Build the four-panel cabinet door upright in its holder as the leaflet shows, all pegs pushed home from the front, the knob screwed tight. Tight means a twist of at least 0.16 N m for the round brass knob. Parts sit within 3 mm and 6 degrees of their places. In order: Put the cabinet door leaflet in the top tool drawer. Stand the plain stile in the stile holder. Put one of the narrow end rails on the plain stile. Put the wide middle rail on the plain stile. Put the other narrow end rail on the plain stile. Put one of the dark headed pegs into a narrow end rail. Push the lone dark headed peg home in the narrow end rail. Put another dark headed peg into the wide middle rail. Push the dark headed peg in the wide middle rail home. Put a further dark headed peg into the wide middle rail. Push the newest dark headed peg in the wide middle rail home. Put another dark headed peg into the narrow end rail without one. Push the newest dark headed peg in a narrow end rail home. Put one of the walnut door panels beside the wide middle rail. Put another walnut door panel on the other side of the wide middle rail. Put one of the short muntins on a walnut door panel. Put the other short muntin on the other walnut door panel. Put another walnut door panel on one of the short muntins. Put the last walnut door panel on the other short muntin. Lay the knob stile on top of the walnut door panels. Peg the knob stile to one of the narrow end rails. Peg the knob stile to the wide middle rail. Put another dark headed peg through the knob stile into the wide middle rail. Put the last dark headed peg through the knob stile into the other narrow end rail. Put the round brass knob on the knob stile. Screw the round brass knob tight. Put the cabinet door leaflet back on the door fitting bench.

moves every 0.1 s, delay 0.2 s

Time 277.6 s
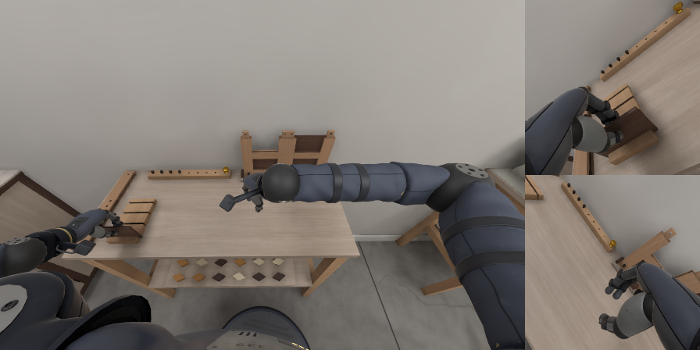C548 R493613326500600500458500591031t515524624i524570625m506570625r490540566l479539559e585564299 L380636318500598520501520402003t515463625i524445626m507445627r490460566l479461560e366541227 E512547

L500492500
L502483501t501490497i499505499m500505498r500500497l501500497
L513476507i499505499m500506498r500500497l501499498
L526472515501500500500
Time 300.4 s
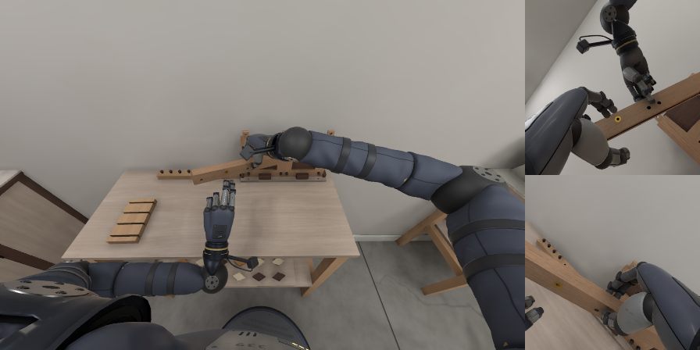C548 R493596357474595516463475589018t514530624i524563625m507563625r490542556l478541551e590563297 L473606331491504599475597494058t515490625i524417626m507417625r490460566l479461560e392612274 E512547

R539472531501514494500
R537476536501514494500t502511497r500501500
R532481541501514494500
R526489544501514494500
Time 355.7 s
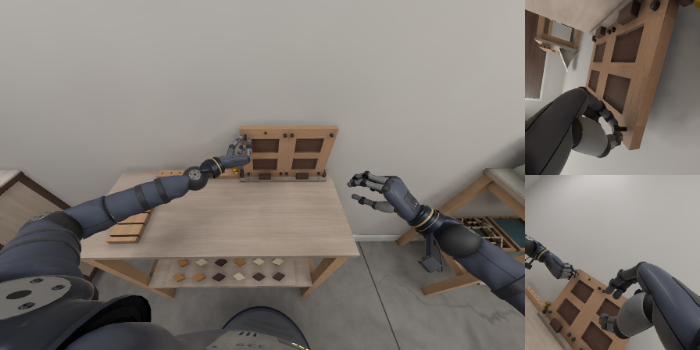C548 R564598325439550562465413535031t515524624i524570625m506570626r490540566l478539560e630585216 L484596382528460587414450505001t515464624i516441625m507455563r490457556l478458551e387592294 E512547

L500500506
hold
hold
hold
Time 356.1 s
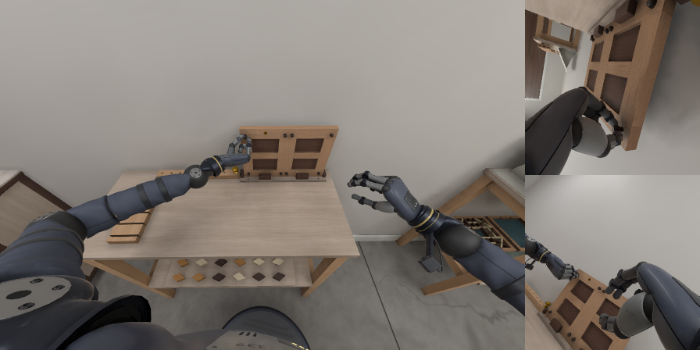C548 R564598325439550562465413535031t515524624i524570625m506570626r490540566l478539560e630585216 L484596384528460587414450505001t515464624i516441625m507455563r490457556l478458551e388593294 E512547

Lt501496499i501504499
Lt499500500i500501500
Lt500502500i500499500
Lt500503500i499497500
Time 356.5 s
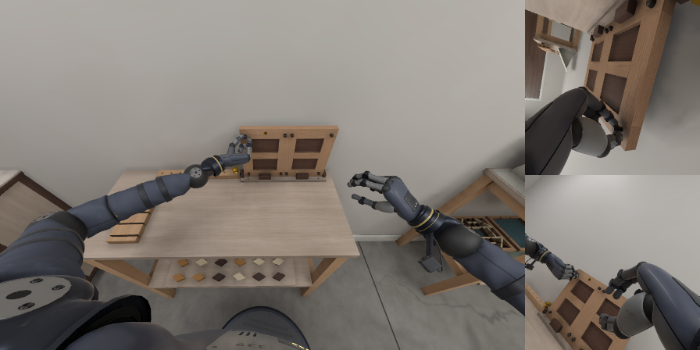C548 R564598325439550562465413535031t515524624i524570625m506570626r490540566l478539560e630585216 L484596385528460587414450505001t515464624i516441625m507455563r490457556l478458551e388593294 E512547

hold
Lt500502500
Lt500503500i500499500m500500502r500501502l500500502
Li500499500m500501507r500502506l501502505
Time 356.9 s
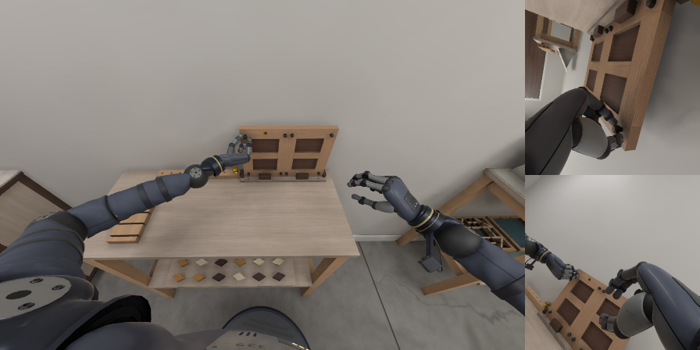C548 R564598325439550562465413535031t515524624i524570625m506570626r490540566l478539560e630585216 L484596385528460587414450504006t515468624i515437625m507455563r490457556l478458551e388593294 E512547

Li500499500m500501505r500502504l501504505
Li500499500m500502505r501503504l501502505
L500500496m499501504r501502504l500500503
L500500489l500500503
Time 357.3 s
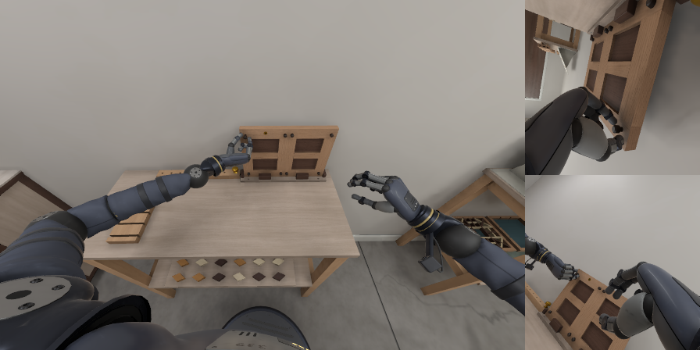C548 R564598325439550562465413535031t515524624i524570625m506570626r490540566l478539560e630585216 L484596385528460587414450504009t514470624i515436625m507457569r490460561l479461556e388593294 E512547

L497498486r500500502
L492496490501501500500t501501500m500499502r499499501
L490495496r499499501
L493497503m500499502r500499501
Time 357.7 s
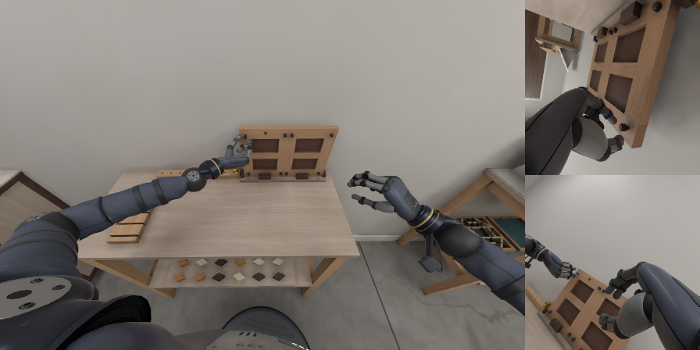C548 R564598325439550562465413535031t515524624i524570625m506570626r490540566l478539560e630585216 L482595380528459587414450505009t515470624i515435625m506457572r490461564l478461559e385592292 E512547

L497498507r500500501
L500499507r500500501
L500500505
hold
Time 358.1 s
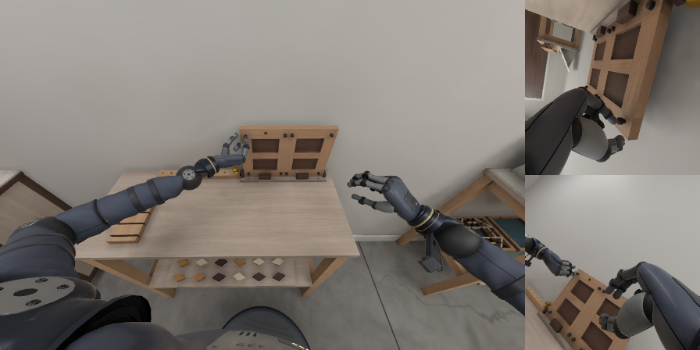C548 R564598325439550562465413535031t515524624i524570625m506570626r490540566l478539560e630585216 L480594382529459587414450505010t515471624i515435625m506457574r490460566l478461559e385593291 E512547

hold
hold
L500501490499499499500t500509500i500491500
L499502481498497497500t500518500i500482500
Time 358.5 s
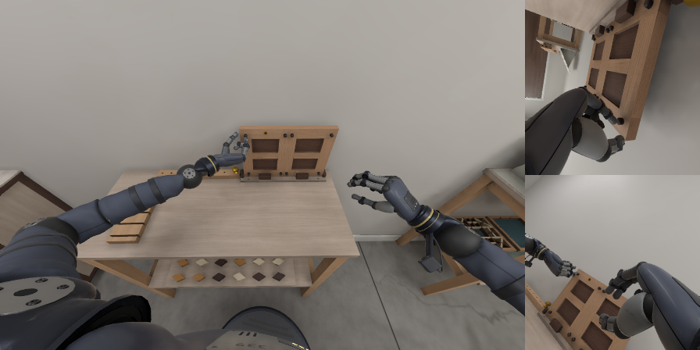C548 R564598325439550562465413535031t515524624i524570625m506570626r490540566l478539560e630585216 L480594383529459587414450505010t515471624i515435625m506457574r490460566l478461559e385593291 E512547

L495506485494494492500t500524500i500476500
L492511493489491488500t500525501i500474500e497498498
L490514497486488484500t500525499i500477498
L488515498484486482500i500485497
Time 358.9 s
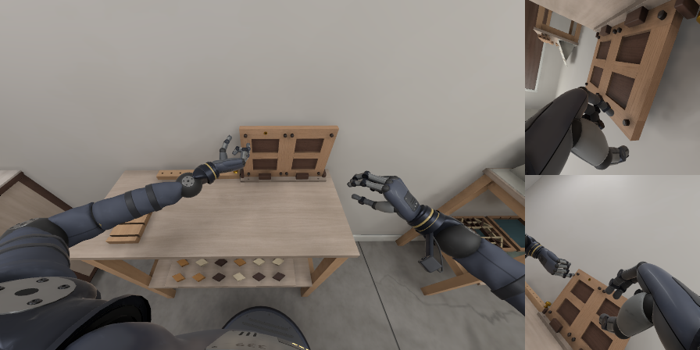C548 R564598326439550562465413535031t515524624i524570625m506570626r490540566l478539560e630585216 L478596377519463591409458502041t515491624i515414626m506456574r490460566l478461559e383591289 E512547

L486517497483485481500i500493498
L486516496483485481500
L485516495483485481500
L485515496483485482500
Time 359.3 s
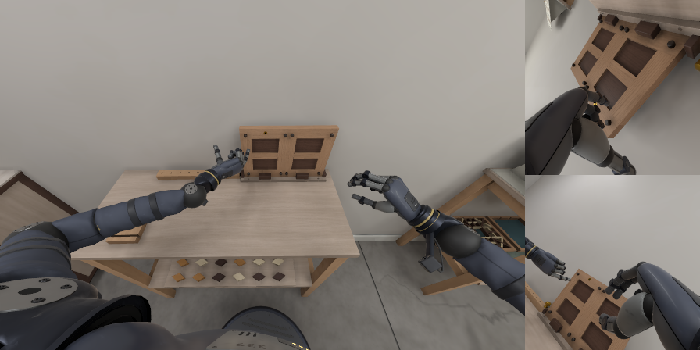C548 R564598325439550562465413535031t515524624i524570625m506570626r490540566l478539560e630585216 L472604376492486599402482490071t515512623i515395623m506456574r490460566l478461559e383593288 E512547

L485516496483485482500
L484515496484485481500
L484516497484485481500
L484515498483485481500e502502501
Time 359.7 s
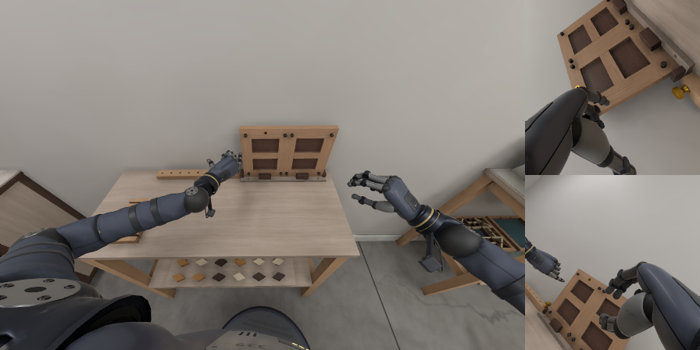C548 R564598325439550562465413535031t515524624i524570625m506570626r490540566l478539560e630585216 L464612375471517594405505469071t515512623i515394623m506456574r490460566l478461559e384596286 E512547

L484515498483485482500e501500502
L484515499483485482500
L485515501483485481500
L485515503483485481500
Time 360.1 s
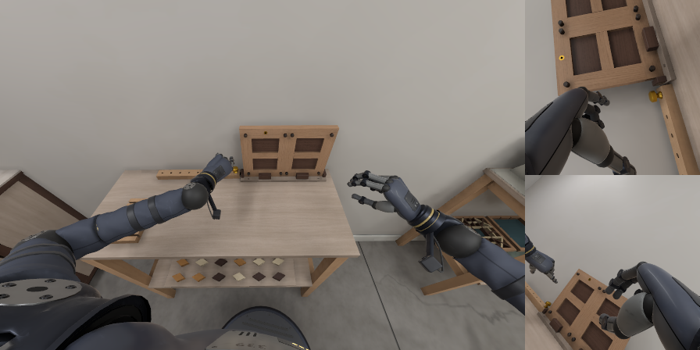C548 R564598325439550562465413535031t515524624i524570625m506570626r490540566l478539560e630585216 L457620373460550577418519446071t515512623i515394623m506456574r490460566l478461559e385598285 E512547

L484515504483485482500
L485514506483485482500
L486514509483485481500
L486514511484485481500
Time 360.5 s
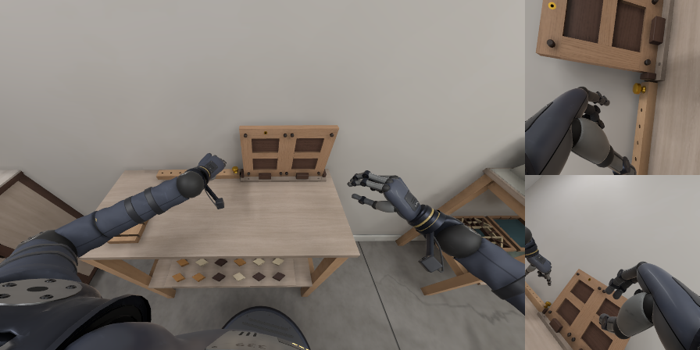C548 R564598325439550562465413535031t515524624i524570625m506570626r490540566l478539560e630585216 L450628374464578551439522424071t515512623i515394623m506456574r490460566l478461559e385598286 E512547

L487514513484485481500
L489514515484486482500
L491512516485487484500
L493510516487489486500
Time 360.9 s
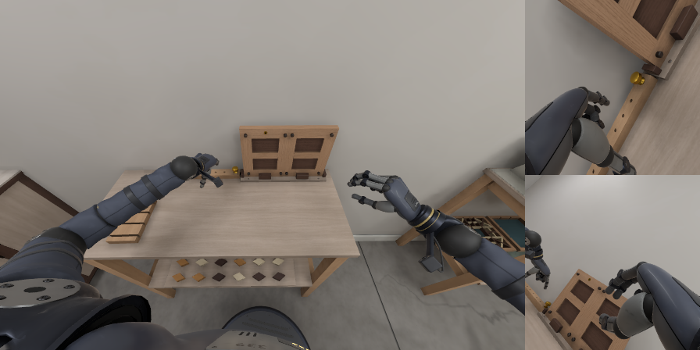C548 R564598325439550562465413535031t515524624i524570625m506570626r490540566l478539560e631585216 L445635378480596522464514408071t515512623i515394623m506456574r490460566l478461559e387599288 E512547

L494507513490491489500
L496505509493494492500
L497502505497497496500
L499501501
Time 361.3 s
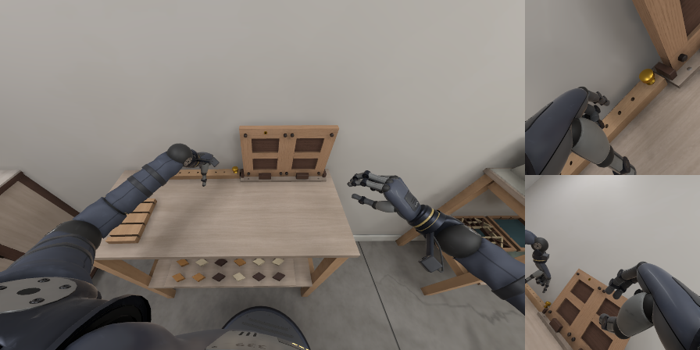C548 R564598325439550562465413535031t515524624i524570625m506570626r490540566l478539560e630585216 L443640383498600502481501402071t515512623i515394623m506456574r490460566l478461559e392600292 E512547

hold
hold
hold
hold
hold
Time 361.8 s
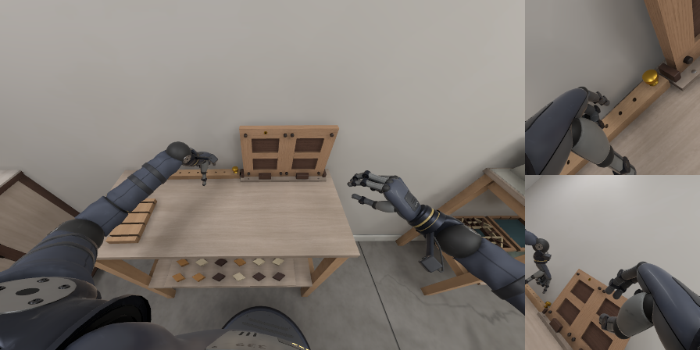C548 R564598325439550562465413535031t515524624i524570625m506570626r490540566l478539560e630585216 L442640384500600500482500402071t515512623i515394623m506456574r490460566l478461559e393600293 E512547

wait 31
L500501500
L500508505
L500516509
L500518507
L500517503501499500500
L500515500
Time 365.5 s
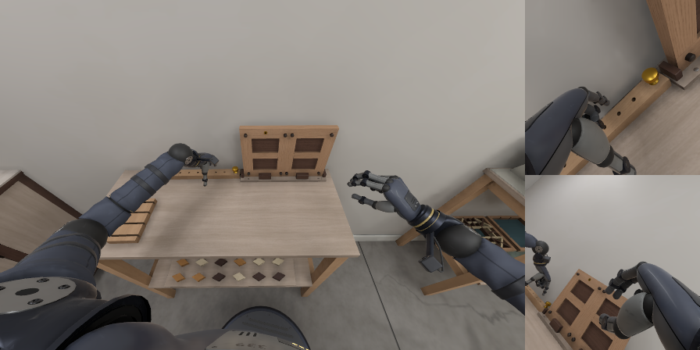C548 R564598325439550562465413535031t515524624i524570625m506570626r490540566l478539560e630585216 L442645386500600500482500402071t515512623i515394623m506456574r490460566l478461559e395602294 E512547

L499511499
L497506497
L496503495
L493501492
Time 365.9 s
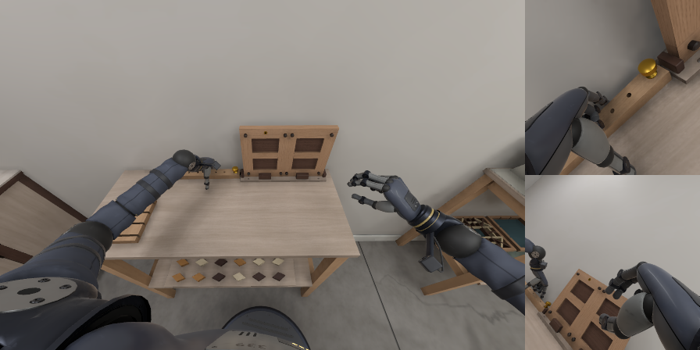C548 R564598325439550562465413535031t515524624i524570625m506570626r490540566l478539560e630585216 L442650386500600501483501401071t515512623i515394623m506456574r490460566l478461559e396604293 E512547

L490500489
L489500487e486492490
L489500487i500502501
L491500489
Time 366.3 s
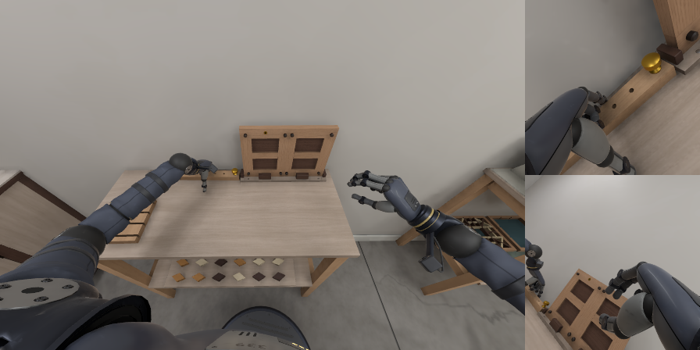C548 R564598325439550562465413535031t515524624i524570625m506570626r490540566l478539560e630585216 L439651383500600501483501401072t515512623i515393623m506456574r490460566l478461559e391602289 E512547

L492499491
L495494495i500503501
L499487499
L507477500i500502500
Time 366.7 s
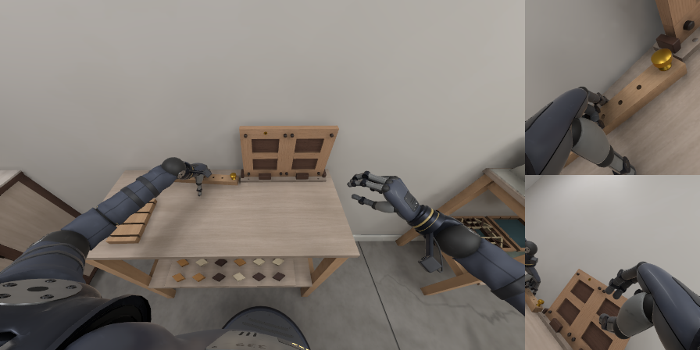C548 R564598325439550562465413535031t515524624i524570625m506570626r490540566l478539560e630585216 L435651379500600501483501401072t515512623i515394623m506456574r490460566l478461559e387600286 E512547

L513471498
L520470496i500498500
L522473496
L514484497
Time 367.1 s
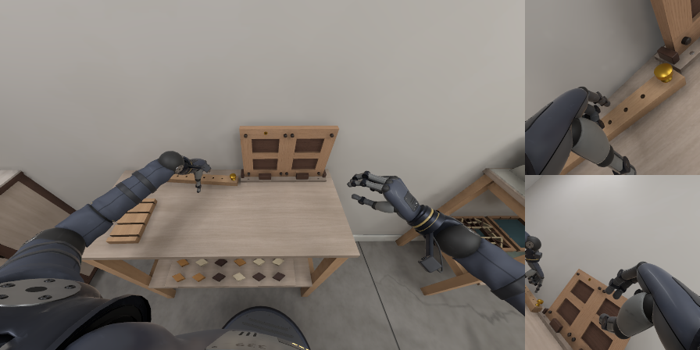C548 R564598325439550562465413535031t515524624i524570625m506570626r490540566l478539560e630585216 L438642378500600501483501401071t515512623i515397624m506456574r490460566l478461559e387598287 E512547

L505495499
hold
hold
hold
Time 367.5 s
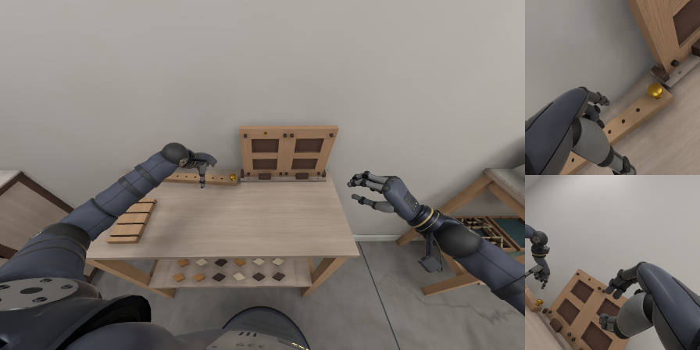C548 R564598325439550562465413535031t515524624i524570625m506570626r490540566l478539560e630585216 L444635376500600501483501401072t515512623i515394624m506456574r490460566l478461559e388598290 E512547

L500499500
hold
hold
hold
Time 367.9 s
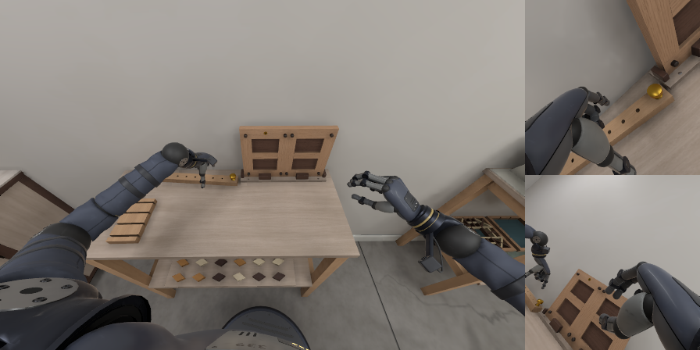C548 R564598325439550562465413535031t515524624i524570625m506570626r490540566l478539560e630585216 L444635376500600501483501401072t515512623i515394624m506456574r490460566l478461559e389598290 E512547

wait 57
L502500499
L512501495
L524501491
L535501487500499500500
L541501484
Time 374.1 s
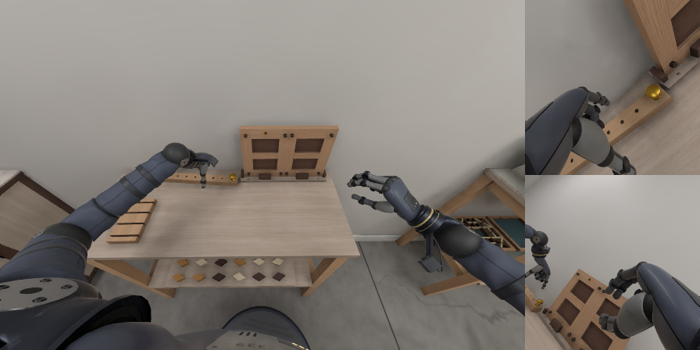C548 R564598325439550562465413535031t515524624i524570625m506570626r490540566l478539560e631585216 L446635376500600501483501401072t515512623i515394624m506456574r490460566l478461559e389599291 E512547

L544502482499499500500
L542504483499498500500
L532512488
L519522492
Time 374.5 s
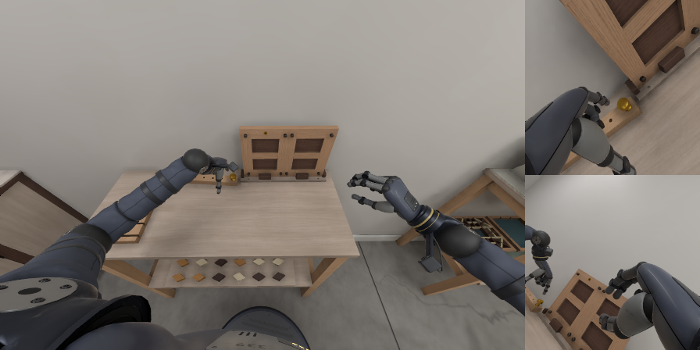C548 R564598325439550562465413535031t515524624i524570625m506570626r490540566l478539560e630585216 L462636369500600501484500401072t515512623i515394624m506456574r490460566l478461559e398605294 E512547

L508527496
L502526499
L500522500500500499500
L500516500
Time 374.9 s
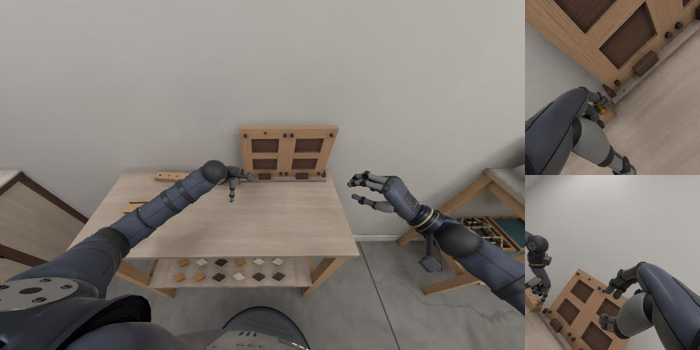C548 R564598325439550562465413535031t515524624i524570625m506570626r490540566l478539560e630585216 L472645365500600500485500401072t515512623i515394624m506456574r490460566l478461559e405611292 E512547

L498508500
L495502500e494496500
L491500501
L489500501
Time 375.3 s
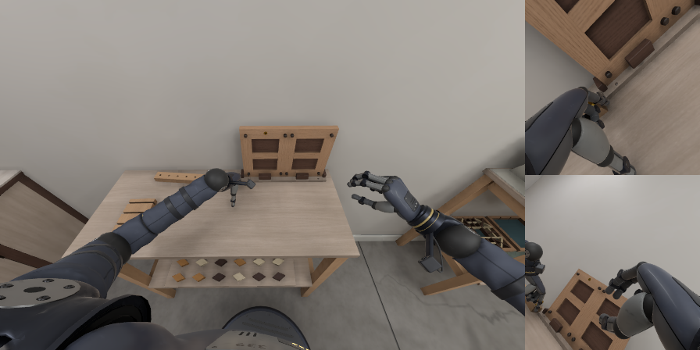C548 R564598325439550562465413535031t515524624i524570625m506570626r490540566l478539560e630585216 L472651365500600500486500401072t515512623i515394624m506456574r490460566l478461559e405613291 E512547

L489500501i499500500
L492498500
L496493499
L499486499
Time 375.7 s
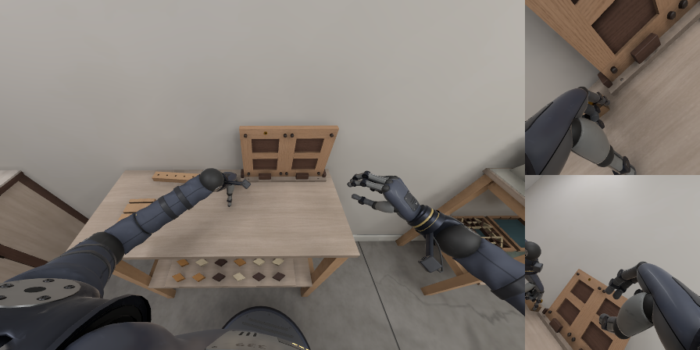C548 R564598325439550562465413535031t515524624i524570625m506570626r490540566l478539560e630585216 L468651365500600500485500401072t515512623i516394624m506456574r490460566l478461559e401610290 E512547

L500475501
L499467504500498500500
L496469515500493500500
L492474528500488501500
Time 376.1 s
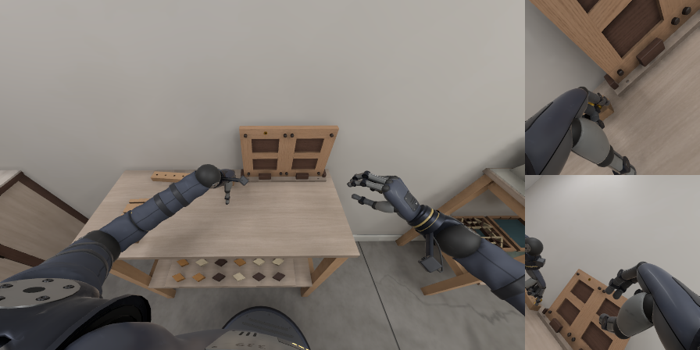C548 R564598325439550562465413535031t515524624i524570625m506570626r490540566l478539560e630585216 L467644365501600500486500401072t515512623i515394624m506456574r490460566l478461559e400609291 E512547

L490480535500486501500
L490485533500486500500
L494492520500491500500
hold
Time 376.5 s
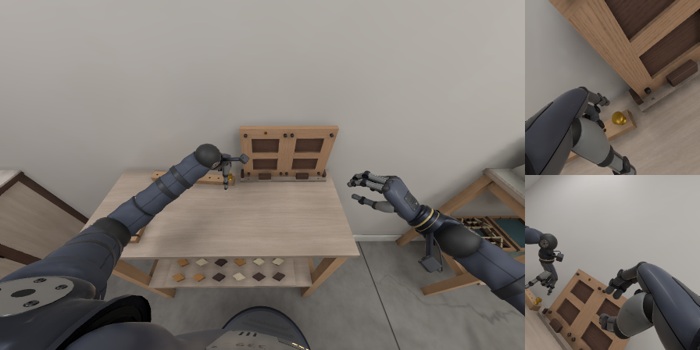C548 R564598325439550562465413535031t515524624i524570625m506570626r490540566l478539560e630585216 L464632377500600500504500400072t515512623i515394624m506456574r490460566l478461559e407605301 E512547

hold
hold
L500500500
hold
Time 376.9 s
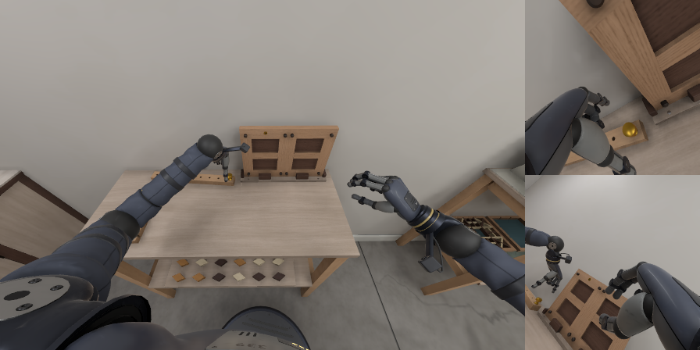C548 R564598325439550562465413535031t515524624i524570625m506570626r490540566l478539560e630585216 L463631381500600500509500400072t515512623i515394624m506456574r490460566l478461559e408605302 E512547

Li501500500m500500501
Li503500500m500499512
Li506500500m499490532
Li507499500m499461546
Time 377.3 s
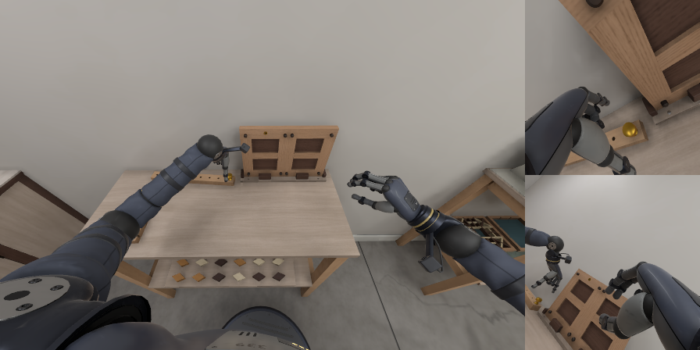C548 R564598325439550562465413535031t515524624i524570625m506570626r490540566l478539560e630585216 L463631381500600500509500400072t515512623i515394624m506456574r490460566l478461559e408605302 E512547

Lm501441536
Lm501456517
Lm501476502
Lm500489500
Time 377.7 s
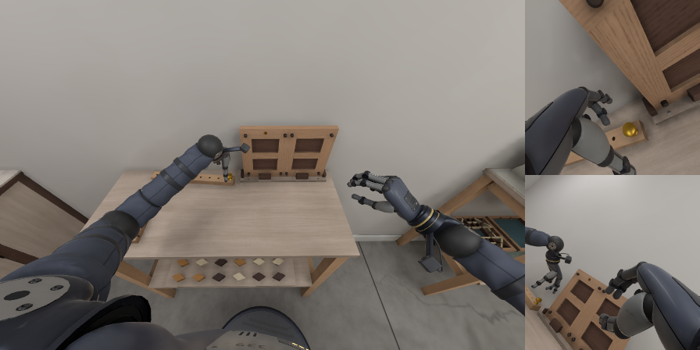C548 R564598325439550562465413535031t515524624i524570625m506570626r490540566l478539560e630585216 L463631381500600500509500400089t515512623i523394624m505421623r490460566l478461559e408605302 E512547

Lm500493500
R498498501498501499500 L500501501500499500500t500492502i501513502m500511500
R495495504494504497500 L501504504500496500500t500489502i501517502m500511500
R493493506491506496500 L501505505501495500500t500487501i500515501m500511500
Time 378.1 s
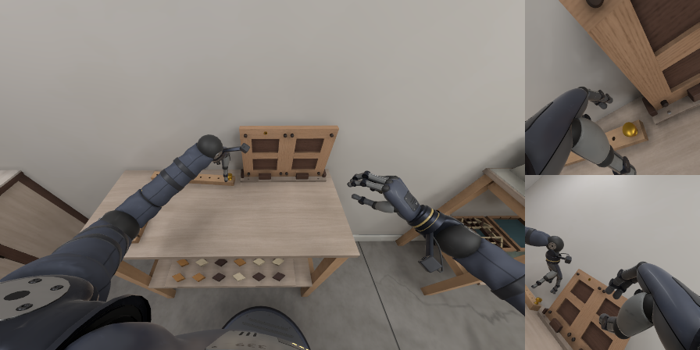C548 R564598326439550562465413536031t515524624i524570625m506570626r490540566l478539560e631584216 L463631381500600501509501400096t515512623i523394624m506395626r490460566l478461559e408605302 E512547

R493493506491507496500 L501504503501496501500t500490500i500511500m500512500
R494493505491506496500 L501502502500497501500t500492500i500510500m500511500
R494493504492506497500 L501502502500498500500t500490500i500511500m500512500
R494493505492506497500 L501502502501498500500t500490500i500510500m500511500
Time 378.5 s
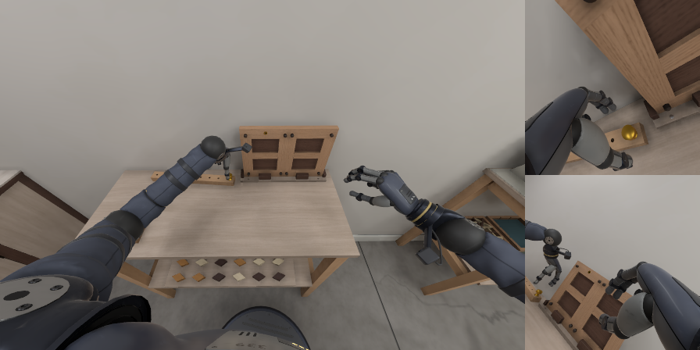C548 R561596328447560560464420548031t515524624i524570625m506570626r490540566l478539560e633579219 L463632382499600501514501401072t515498625i524412626m506409626r490460566l478461559e411606303 E512547

R494494505493505497500 Lt500492500i500505500m500506500
R496494505494505497500 Lt500492500i500503500m500504500
R495495504493505497500 Lt500496499i500504499m500504499
R496494504493505497500 L500500500t500501500i500501500m500501500
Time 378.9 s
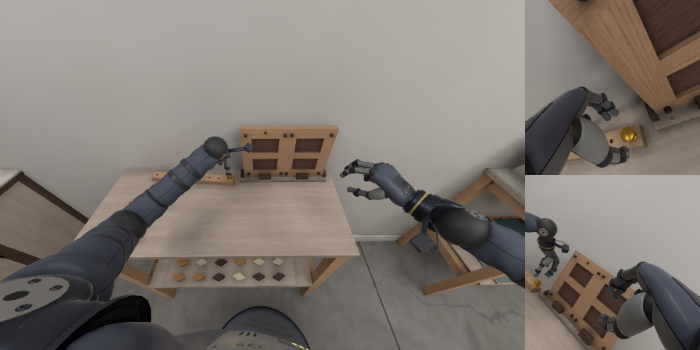C548 R559593330455570556465429561031t515524624i524570625m506570626r490540566l478539560e636567226 L463633383499600502517502402047t515486625i524425626m506424626r490460566l478461559e412606303 E512547

R496495504494505497500 Lt500498500
R495496504494505497500
R494495504493505497500e499493514
R492491508490507495500e497493523
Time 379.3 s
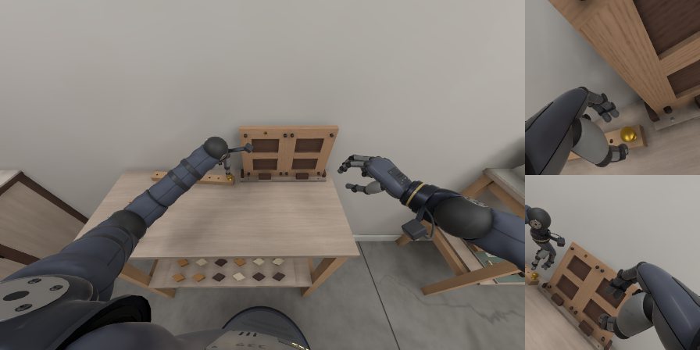C548 R558592332462576553468436569031t515524624i524570625m506570626r490540566l478539560e636561230 L463633383499600502517502402043t515484625i524426626m506425626r490460566l478461559e412606303 E512547

R487487513483512492500e492486543 L499500500
R482484516477516490500
R481484518476517490500
R483485517477516490500
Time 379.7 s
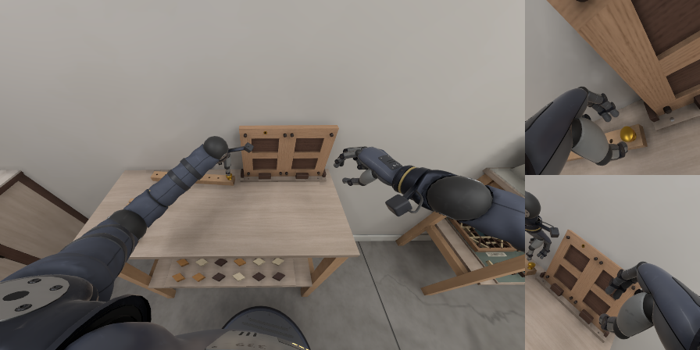C548 R553587336476589539475456586031t515524624i524570625m506570626r490540566l478539560e632553249 L463633383499600502517502402041t515481625i524426626m506425626r490460566l478461559e411606304 E512547

R485486514479515491500
R488488511483513492500 L501499499
R492491509488510494500
R495494506492506496500
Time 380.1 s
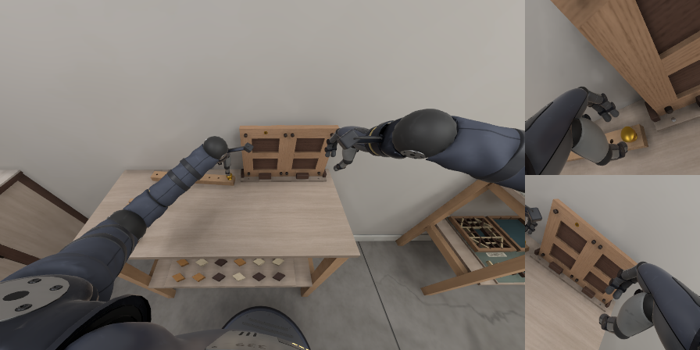C548 R548582341495599510493489599031t515524624i524570625m506570626r490540566l478539560e620541271 L463633383499600502517502402041t515481625i524426626m506425626r490460566l478461559e412606303 E512547

hold
R499499501
R500500500
hold
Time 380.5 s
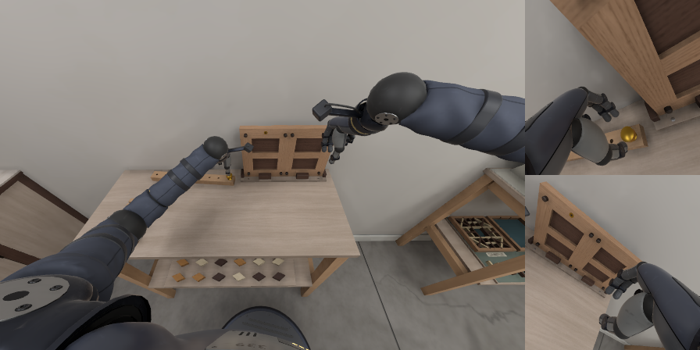C548 R546580343500600500500500600031t515524624i524570625m506570626r490540566l478539560e616538276 L463633383499600502517502402041t515481625i524426626m506425626r490460566l478461559e412606303 E512547

L499500500
hold
hold
R501500500
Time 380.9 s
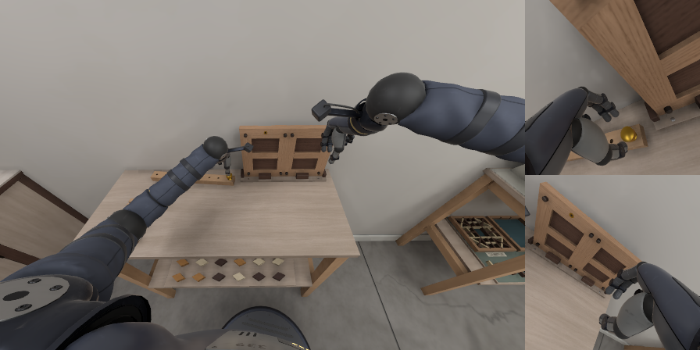C548 R546580343500600501500499600031t515524624i524570625m506570626r490540566l478539560e615538276 L463633383499600502517502402041t515481625i524426626m506425626r490460566l478461559e412606303 E512547

L501500500
hold
hold
L500510500
L500520499499500500500
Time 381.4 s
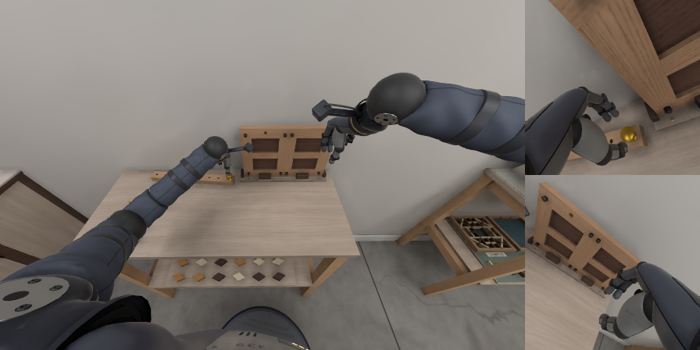C548 R546580343500600501500499600031t515524624i524570625m506570626r490540566l478539560e615538276 L463633383499600502517502402041t515481625i524426626m506425626r490460566l478461559e412606303 E512547

L500523499e499504495
L500520500
L499512500
hold
